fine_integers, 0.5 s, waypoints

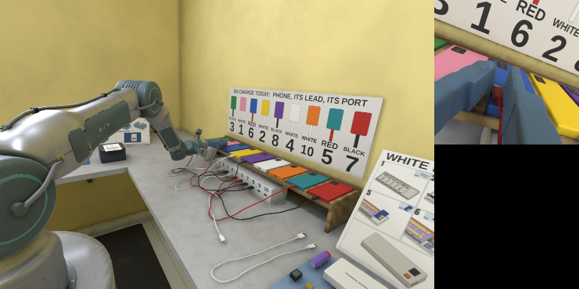R 537 707 131, 95 30 1, 30 -95 10, 14. Base. Camera 275 -291 426, 21 94 -28, 98 -21 4
53731,70658,13089,-20632,-4235,-21238,1400,0,0,0

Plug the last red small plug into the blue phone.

54688,70969,12835,-20715,-4174,-21120,883,21,-56,-1
